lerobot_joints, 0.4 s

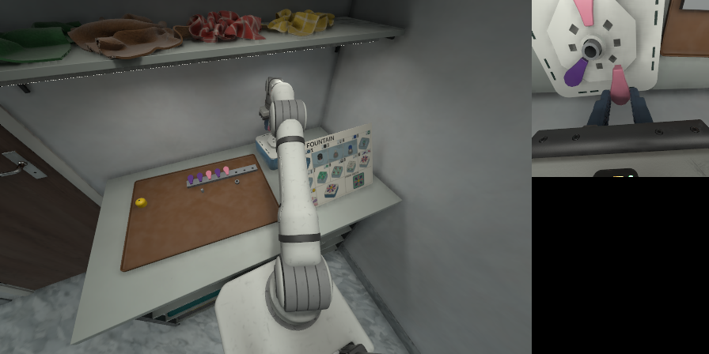R joints 21 56 49 4 67 -24, 770 -254 165, 17 1 -99, -4 100 0, 27. Torso joints 516. Base. Camera -4 117 707, 61 -28 -74, -41 -91 0
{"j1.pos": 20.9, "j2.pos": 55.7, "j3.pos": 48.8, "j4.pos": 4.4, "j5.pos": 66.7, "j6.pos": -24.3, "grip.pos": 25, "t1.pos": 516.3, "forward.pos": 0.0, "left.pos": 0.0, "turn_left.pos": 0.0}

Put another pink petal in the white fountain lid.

{"j1.pos": 22.8, "j2.pos": 61.9, "j3.pos": 39.5, "j4.pos": 4.5, "j5.pos": 69.6, "j6.pos": -27.0, "grip.pos": 0, "t1.pos": 516.4, "forward.pos": -0.1, "left.pos": 0.0, "turn_left.pos": 0.0}
